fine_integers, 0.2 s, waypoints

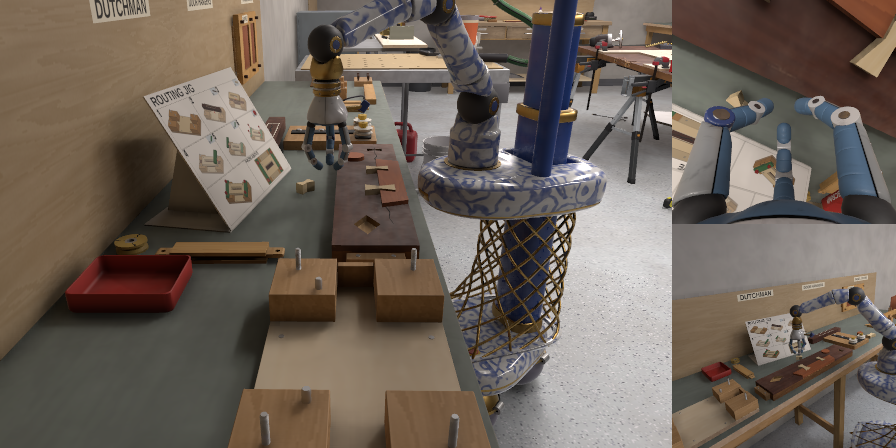R 550 206 92, -1 1 -100, 38 92 0, 28, tips 0 -22 147, 19 11 147, -19 11 147. Base. Camera 873 1325 444, -27 -88 -40, -96 29 -1
54998,20575,9170,-6099,-30722,-64,2797,0,-2201,14678,1928,1110,14663,-1880,1085,14675,0,0,0

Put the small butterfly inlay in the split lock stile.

59460,13977,6570,-537,-31422,-52,2822,0,-2221,14674,1869,1082,14678,-1912,1040,14673,-20,-12,1
